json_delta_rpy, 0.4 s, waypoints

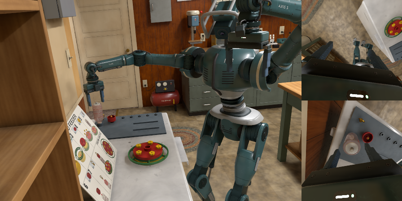R 509 -577 163, 0 0 -100, -100 -1 0, 76. L 435 318 444, 0 0 -100, 0 -100 0, 110. Base. Camera 1187 716 653, -61 -72 -34, -74 67 -8

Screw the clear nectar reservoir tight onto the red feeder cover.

{"right": {"position": {"x": -0.3, "y": -0.6, "z": -38.7}}, "left": {"position": {"x": 0.1, "y": 0.0, "z": 0.0}}, "base": {"forward": -0.1, "left": -0.1, "turn_left": 0.0}}
